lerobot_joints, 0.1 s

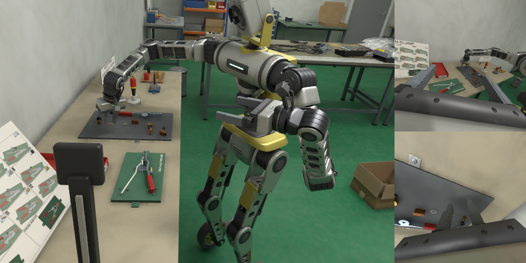R joints 82 54 -96 91 -110 84 -57, 488 -351 74, 7 -28 -96, 99 13 4, 34. L joints 3 33 40 129 -63 84 -30, 332 241 346, 41 -91 -7, -91 -41 2, 110. Torso joints 463. Base. Camera 802 756 648, -51 -72 -48, -83 55 6
{"right_j1.pos": 81.7, "right_j2.pos": 53.8, "right_j3.pos": -96.0, "right_j4.pos": 90.9, "right_j5.pos": -110.5, "right_j6.pos": 84.3, "right_j7.pos": -56.8, "right_grip.pos": 31, "left_j1.pos": 3.4, "left_j2.pos": 33.2, "left_j3.pos": 39.7, "left_j4.pos": 129.4, "left_j5.pos": -62.7, "left_j6.pos": 83.9, "left_j7.pos": -30.4, "left_grip.pos": 100, "t1.pos": 463.3, "forward.pos": 0.0, "left.pos": 0.0, "turn_left.pos": 0.0}

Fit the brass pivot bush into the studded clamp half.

{"right_j1.pos": 81.3, "right_j2.pos": 57.5, "right_j3.pos": -97.0, "right_j4.pos": 87.0, "right_j5.pos": -113.0, "right_j6.pos": 81.3, "right_j7.pos": -66.9, "right_grip.pos": 31, "left_j1.pos": 3.4, "left_j2.pos": 33.2, "left_j3.pos": 39.7, "left_j4.pos": 129.4, "left_j5.pos": -62.7, "left_j6.pos": 83.9, "left_j7.pos": -30.4, "left_grip.pos": 100, "t1.pos": 463.3, "forward.pos": -0.1, "left.pos": 0.0, "turn_left.pos": 0.0}
